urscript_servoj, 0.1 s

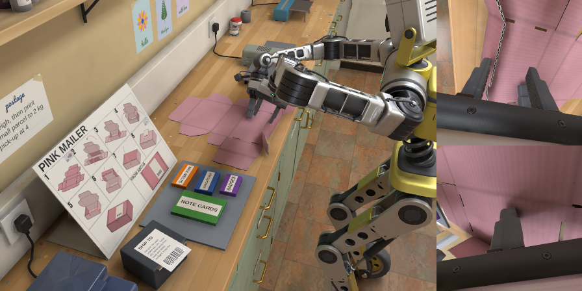R joints 73 26 -78 71 -75 63 -149, 536 -17 17, 1 63 -78, 10 -77 -63, 0. L joints 113 27 -112 109 -92 70 -8, 454 76 89, 30 1 -95, 95 1 30, 50. Torso joints 373. Base. Camera 132 1244 862, 31 -74 -60, -92 -39 0
servoj([1.2762, 0.4511, -1.3699, 1.2463, -1.3173, 1.0945, -2.6006]) # right
rq_move(255) # right
servoj([1.9665, 0.4667, -1.9561, 1.8986, -1.6009, 1.2252, -0.1373]) # left
rq_move(139) # left
set_torso([0.373])
set_base([0.000, 0.000, 0.0000])

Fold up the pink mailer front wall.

servoj([1.2725, 0.4466, -1.3780, 1.2416, -1.3196, 1.1028, -2.6002]) # right
servoj([2.0438, 0.5884, -1.9523, 2.0313, -1.4939, 1.2693, -0.1652]) # left
rq_move(169) # left
set_torso([0.370])
set_base([0.000, 0.000, -0.0001])
